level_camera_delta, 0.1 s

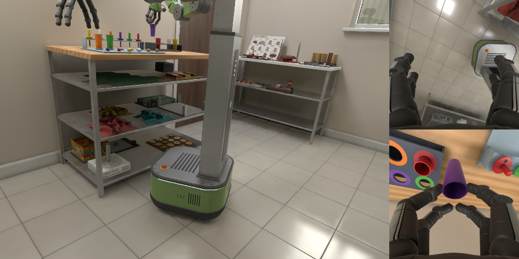R -320 -88 1937, -29 94 17, -51 -1 -86, 34, tips 18 -23 147, 18 26 147, -18 10 143, -18 -10 143. L -416 -24 956, 0 100 0, 29 0 96, 126, tips 18 74 147, 18 -74 147, -18 -74 147, -18 74 147. Base. Camera 962, 2 34 94, 100 -7 0

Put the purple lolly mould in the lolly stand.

R513498551501500500485t500511497i500484496m500500500r500500500 L500500500500500500500 B500500500
